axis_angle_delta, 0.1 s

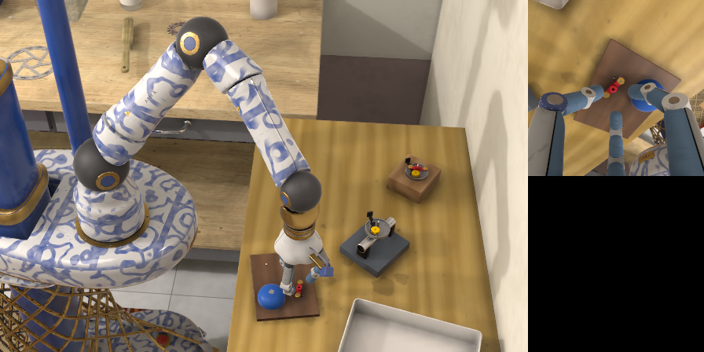R 491 -78 934, 0 0 -100, -96 -27 0, 37, tips 0 -26 146, 23 13 146, -23 13 147. Base. Camera 624 -995 2143, -15 69 -71, 98 21 0

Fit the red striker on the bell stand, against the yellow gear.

position: 0.1 -0.1 -1.4; gripper: 3.7; thumb: 0.0 0.0 0.0; index: -0.1 0.0 0.0; middle: 0.0 0.0 0.0
base: 0.0 0.0 0.0
